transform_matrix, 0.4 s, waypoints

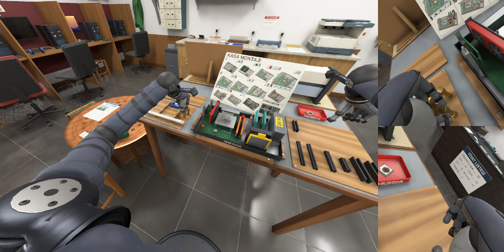R 747 -343 921, 0 1 -100, 56 -83 0, 25, tips 17 19 106, 16 75 108, 6 44 74, -10 40 66, -21 39 60. L 605 297 867, 0 1 -100, -100 -2 0, 3, tips 15 -33 124, 16 -59 125, 7 -44 66, -10 -40 59, -21 -40 53. Base. Camera 125 36 1262, 66 32 -68, 44 -90 0
right matrix: 0.827 0.563 -0.001 0.747 0.563 -0.826 0.005 -0.343 0.002 -0.005 -1.000 0.921; gripper: 0.025; thumb: 0.017 0.019 0.106; index: 0.016 0.075 0.108; middle: 0.006 0.044 0.074; ring: -0.010 0.040 0.066; little: -0.021 0.039 0.060
left matrix: 0.023 -1.000 -0.001 0.605 -1.000 -0.023 0.007 0.297 -0.007 0.000 -1.000 0.867; gripper: 0.003; thumb: 0.015 -0.033 0.124; index: 0.016 -0.059 0.125; middle: 0.007 -0.044 0.066; ring: -0.010 -0.040 0.059; little: -0.021 -0.040 0.053
base: 0.000 0.000 0.000

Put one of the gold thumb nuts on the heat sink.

right matrix: 0.825 0.565 0.000 0.747 0.565 -0.825 0.006 -0.343 0.003 -0.005 -1.000 0.921; ring: -0.010 0.041 0.065
left matrix: 0.032 -0.999 0.003 0.605 -0.999 -0.032 0.009 0.290 -0.009 -0.003 -1.000 0.877; gripper: 0.000; thumb: 0.016 -0.044 0.121; index: 0.018 -0.047 0.122; middle: 0.007 -0.044 0.063; ring: -0.010 -0.041 0.057; little: -0.021 -0.041 0.051
